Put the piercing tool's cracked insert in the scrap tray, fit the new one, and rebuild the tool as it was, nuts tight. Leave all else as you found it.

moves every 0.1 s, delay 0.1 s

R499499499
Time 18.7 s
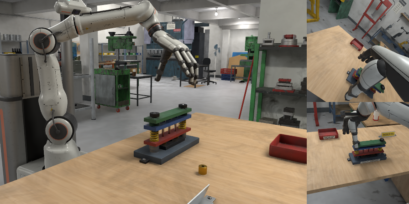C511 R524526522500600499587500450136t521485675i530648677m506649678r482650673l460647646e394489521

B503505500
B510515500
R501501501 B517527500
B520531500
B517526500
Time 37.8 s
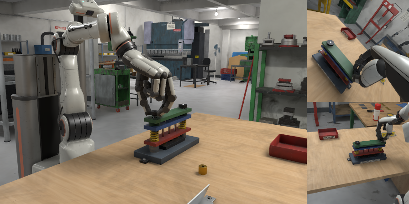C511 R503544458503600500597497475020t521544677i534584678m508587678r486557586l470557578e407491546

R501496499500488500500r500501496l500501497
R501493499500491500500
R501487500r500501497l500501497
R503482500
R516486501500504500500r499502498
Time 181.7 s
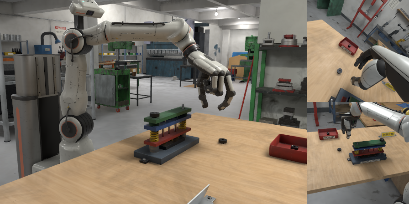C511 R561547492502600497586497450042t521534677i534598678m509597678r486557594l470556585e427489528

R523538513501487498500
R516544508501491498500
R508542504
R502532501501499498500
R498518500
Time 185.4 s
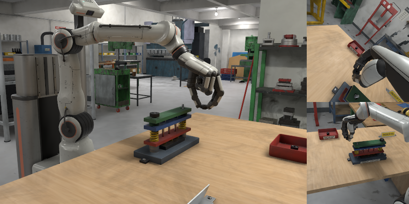C511 R547544495505600498593495463021t522546676i533587677m509589677r486560580l469559572e411489531

R461484498
R472499499
R485508499
R494506499
hold
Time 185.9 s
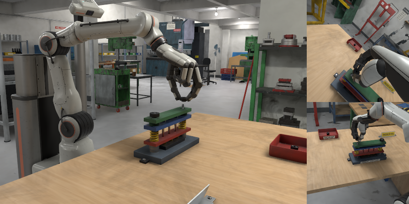C511 R529539495504600498593495463021t522546676i534586677m509589677r486560580l469559572e397492537

Rt500515496i499494498m499490496r499501499
Rt500514496
R500500501
R500501502i499495499r500501500
R500502502
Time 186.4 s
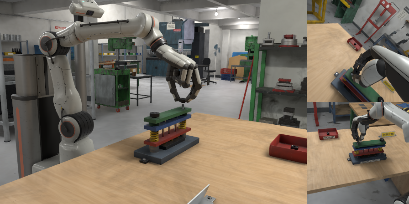C511 R529540495503600498593496463021t521545676i534586677m509589677r485561579l469559572e397492537

R499503501
R499504500
R499504499
R500504499
R500505500
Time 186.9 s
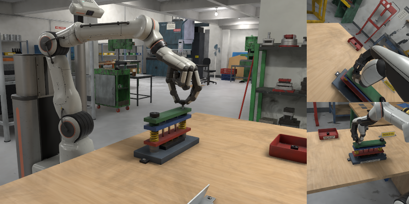C511 R529542495503600498593496463021t521545676i534587678m509589677r486561579l469559572e397492537

R499505500
R499504500
R499503499
hold
Rt500516496i499494498
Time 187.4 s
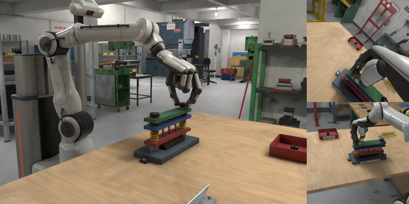C511 R529544495504600498593496463021t521545676i534586677m509589677r486561579l469559572e397492537

Rt500518495i498492498m499489496
Rt501521493i498491497m499488495
Rt500511497i499496499m500494498
Rt500499500i501500500m501500500
Ri500501500m500501500
Rt500498500i500502500m500502500
Rt500498500i500502500m500502500
R500500500t500497500i500503500m500503500
Rt500492500i500511500m500508500r500498505l501498505
Rt500490500i500512500m500509500l500498504
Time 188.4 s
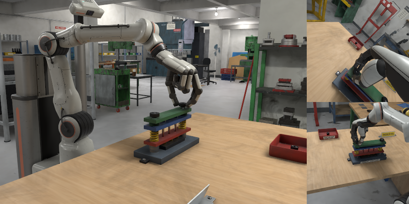C511 R529544495503600498593496463029t521541676i534590678m509593678r486561579l469559572e397492537

Rr500497510l501497508
Rt500495500r500499506l500499505
Rr500500505
Rr500500503l501500502
R503501498502499505500r500500503l501500502
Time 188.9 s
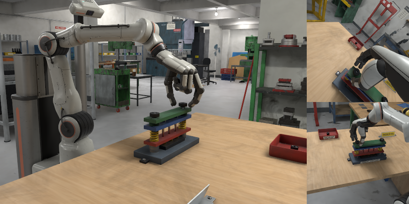C511 R529544495503600498593496463048t521532676i534601678m509601678r486558590l469557580e397492537

R509503495506499514500l501500502
R512505494507500516500r500499502l500500502
R511503495504500509500l500500502
R509500499r500499501
R512499504l501499501
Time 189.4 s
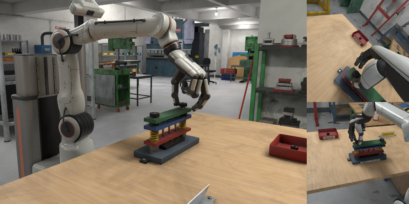C511 R533546494486599506592515464051t521529677i534601678m509601678r486557593l469556584e412489532

R517500505t501504500l501499501
R518500502t501507500
R517500495t500511499
R514500488t498513499
R508500482t495512498
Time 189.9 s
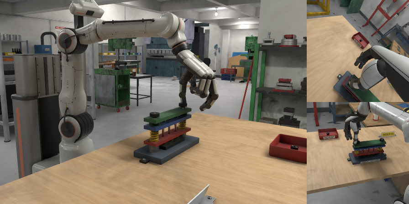C511 R541546495486599506592515464052t526528677i534601678m509601678r486557593l470555585e419489529

R500500479t492510498
R491500480t488505499
R483500487t490499500
R480500496t494495501
R482500506t496491501
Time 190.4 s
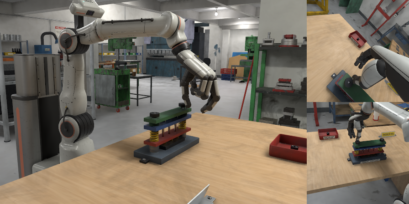C511 R539546487486599506592515464038t518542675i534601678m509601678r486557593l470555585e420489529

R487500513t500489502
R492500517t503488502
R499500519t508489502
R507500518t512495501
R513500511t513502501
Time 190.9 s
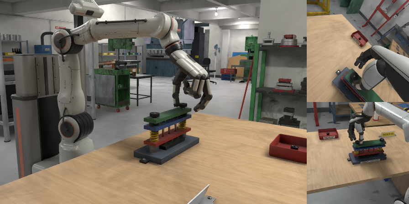C511 R535546493487599505592515464057t513524677i534601678m509601678r486557593l470555585e414489531

R516500503t511507500
R516500495t506510499
R514500489t502512499
R508499484t497512499
R500499480t494510499
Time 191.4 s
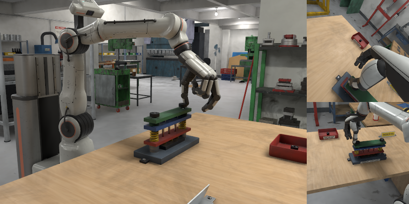C511 R543546492486599506592515464049t532531677i534601678m509601678r486557593l470555585e421489529

R491500481t490505499
R483500487t489500500
R480500497t491495501
R481500507t493490501
R486500514t497486502
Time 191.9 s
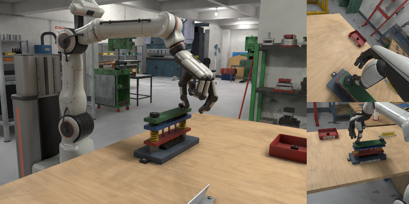C511 R537546487487599506592515464037t518543674i534601678m509601678r486557593l470555585e418489529

R492501518t502485502
R499500519t508486503
R507500517t512493502
R513500511t512501501
R516500503t509506500
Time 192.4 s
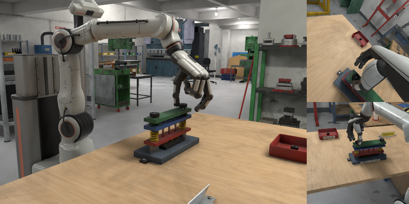C511 R537546495486599505592515464060t520520678i534601678m509601678r486557593l470555585e415489531

R516499496t506510499
R514500489t502512499
R508500484t498513499
R500500480t494510499
R491500480t490507499
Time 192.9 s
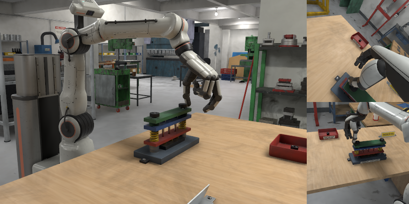C511 R543546492486599506592515463048t532533677i534601678m509601678r486557593l470555585e421489529

R483500486t488501499
R480500497t490495500
R481500507t492490501
R486500514t497487502
R492500518t501485503
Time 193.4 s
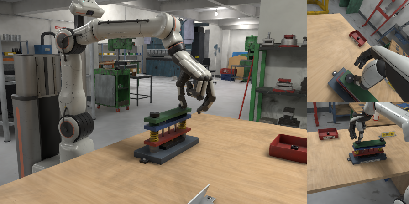C511 R536546488487599505592514464039t514541674i534601678m509601678r486557593l470555585e417489530

R496500516t507487503
R499500510t512493502
Rt512499501
Rt510503500
Rt507505500
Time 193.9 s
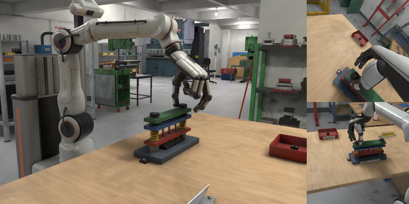C511 R534547493486599505592515464057t521523677i534601678m509601678r486557593l470555585e413489531

R502500502t505508500
R506499506t502509499
R511499507t500509499
R514500503t499510499
R516500497500500500500t498510499
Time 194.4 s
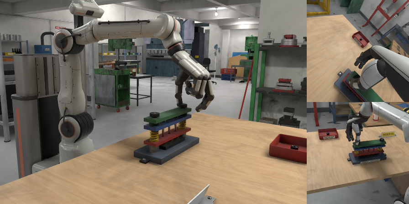C511 R537547496486599506592515464054t526526677i534601678m509601678r486557593l470555585e415489531

R514500491t496510499
R509500485t494509498
R502500481t492505499
R494499481t491501499
R486499486t492497500
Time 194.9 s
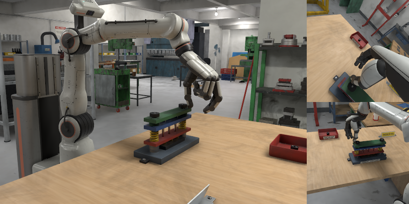C511 R542547489486599506592515464040t523540675i534601678m509601678r486557593l470555585e422489528

R481500493t494494501
R481500503t496491501
R485500511t499489502
R490500516t502488502
R492500517t507489502
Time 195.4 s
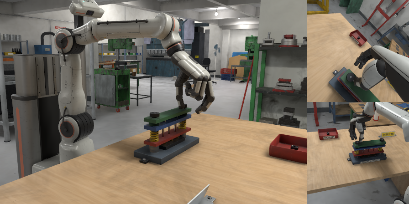C511 R535547489486599505592515464044t512536675i534601678m509601678r486557593l470555585e416489531

R491499513t511493501
R490498508500498499500t511498501
R492497504499491497500t505502500
R494497503498484494500t500505500
R495497503498479491500
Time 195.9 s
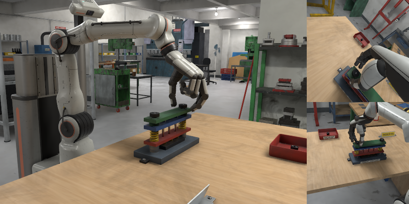C511 R531546494489599503596511473053t523527677i534601678m509601678r486557593l470555585e409489533

R495497502499477490500
R495497501500479492500
R496497501500485494500
R498498501501493496500
R499500500501498499500
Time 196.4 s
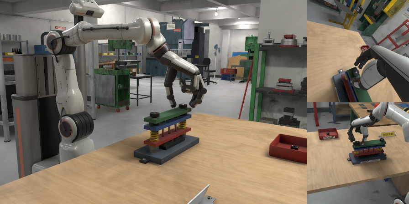C511 R530545495503600499600497507049t522531677i534601678m509601678r486557593l470555585e405490537

hold
hold
R499500500
R499501500
hold
R499500499
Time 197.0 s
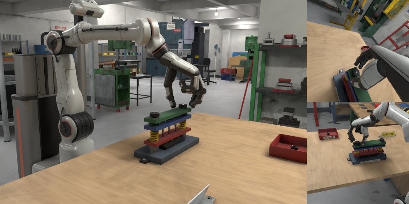C511 R530545495503600500600497508049t522531677i534601678m509601678r486557593l470555585e405490537

hold
hold
Rt500503499i500498500m500498500
Rt500509499i500492500m500492500
Rt500504500i500489500m500489500
Rt499500500i500489500m500488500
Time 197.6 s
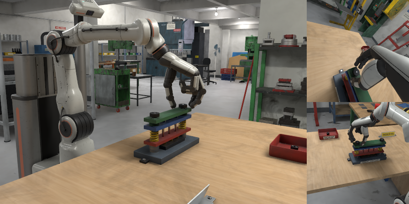C511 R529546495503600500600497508046t522532677i534599678m509599678r486557593l470555585e405490537

Rt499498500i499489500m500489500
Rt500512498i499498499m500498499r500500499l500500499
Rt502530492i498492496m499493495r500500496l500501497
Rt504547484i497485493m499486491l501501496
Rt503549480i497482492m499482490r500500496l501501496
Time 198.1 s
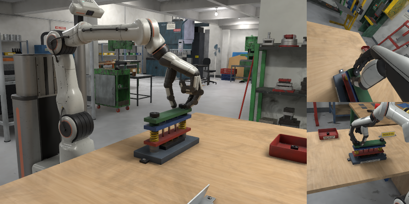C511 R529546495502600501600498507028t525538676i533587677m508588676r486557591l470556583e405490537

Rt500545481i497483493m499483491r500500496l501501496
Rt497540482i498485494r500500496
Rt497543481i498482494m499478491r500501496l500501497
R500498496499501498500i498481494m500477491r500501496l500501497
R500499496499508498500t497543481i497481494m500476491r500501496l500501497
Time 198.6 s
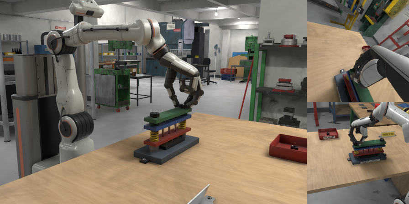C511 R529546496501600501600499507017t531546675i533582675m507588676r486557585l470557577e405490537

R500500495499515499500t498545480i496481493m500475489r500501496l500501497
R500500495499518499500
R499501495499519499500r499502498l500501498
R498501494499519499500
R498501494499519499500t505547479r499502499
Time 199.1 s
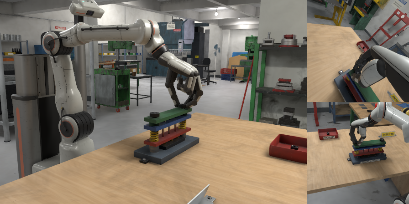C511 R530546496502600501599498483018t525545676i532581676m508588677r486559581l469559573e400491538

R498501494499519500500
R497502495499520500500t508546479m499475489r500502499
R497502496499519500500t501541481
R497501497499519500500t496538482m500479490
R497501497499519501500t495536483i497479491
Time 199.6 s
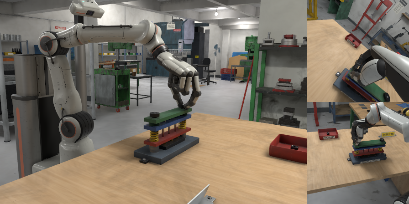C511 R530546495503600499587497451012t534551674i533583677m507585677r486561580l469559573e397492536

R497501497500519501500
R497501497500519501500
R496501497500520501500
R496501497500520501500t494536483
R496501497500519501500
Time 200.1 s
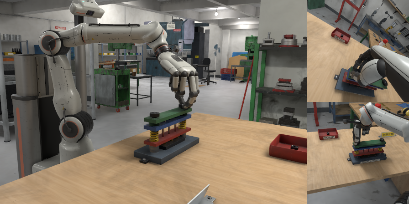C511 R530546495503600498565496424012t534550674i534582676m507585677r486561580l469559573e400491532

R496501497500519501500
R495501497500520502500t496538483m501477490
R495501497500520502500t498540482i495481492m501476489
R494502496501519501500t499542481i495482493
R494502496501513501500t499541481i495483493m498475488
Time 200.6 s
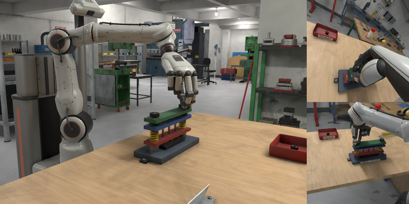C511 R531545496502600497534496406015t528548675i534581676m510589678r486561580l469559573e410489530

Rt500540482m498476489
R493502497500503501500t500538483i496485493
Rt500537484i497485494m499477490
Rt500537484i497485494
R493502497501503501500
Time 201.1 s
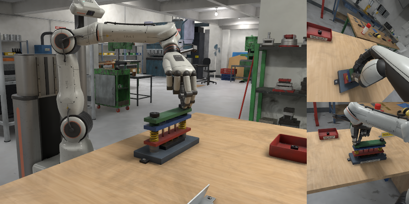C511 R531545495502600497527496404016t526547675i534581676m510589678r486561580l469559573e412489529

R493502496501509501500
R492502496500515501500
R492502497500518501500
R492502497501518501500
R491503497501518501500
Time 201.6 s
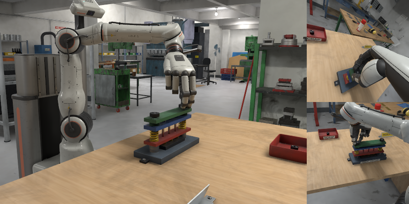C511 R531545495502600496512496401016t525548675i534579676m509590678r486561580l469559573e417489529

R490502499501517501500
R490502499501512502500t496534485m499476490
hold
hold
Rt496532485i497490495m498476489
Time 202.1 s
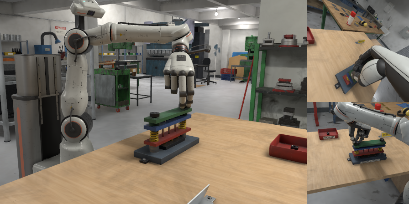C511 R532545495500600496492496400010t530552674i533576675m510590678r486561580l469559573e424489529

R490503500t497524491i498493497m498482493
Rt499508497i499498499m499494498
Rt500499500i500501500m499500500
Rm500501500
Rt497499500i499499499m500502500
Rt496499500i499499499m500503500
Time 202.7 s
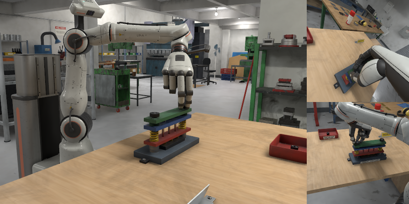C511 R530545494500600496491496400016t534548675i535582676m510590678r486561580l469559573e424489529

Rt495496500i499505499m500507500r500499502l500499502
Rt491488501i499514501m499513500r500500505l500500504
Rt487482501i499520501m499517500r500499506l501497507
Rt486481501i499518501m499514500r500499504l501499504
Rt489484501i500507501m499507500r500496506l501497506
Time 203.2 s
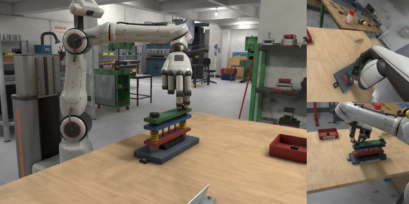C511 R529545495500600497490497401045t524535676i534599677m509605678r486560585l469557578e424489529

Rt497496501i500500501m499501501r500497505l501499506
Rt503504501i500497501m500499501r500498506l501498504
Rt505507500m500498500r500500503l501500502
Ri500498500m500497500r500500503l500500501
Ri500498500m500497500
